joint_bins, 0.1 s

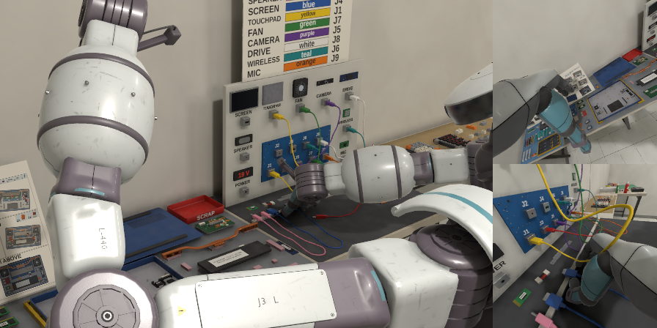R joints 103 41 -88 86 26 -85 148, 934 -304 5, 57 6 -82, 13 -99 2, 18, tips 24 31 134, 25 84 135, 9 55 93. L joints 129 77 -55 110 86 -98 30, 609 460 482, 0 0 -100, -100 0 0, 119, tips 21 14 152, 30 -130 154, 6 -130 154. Torso joints 379. Base. Camera -397 959 887, 72 -58 -38, -63 -78 1

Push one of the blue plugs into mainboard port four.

127 123 130 123 129 119 134 30 128 129 128 128 127 128 128 128 128 128 128 128 128 128 128 128 255 128 128 128 128 128 128 128 128 128 128 128 128 128
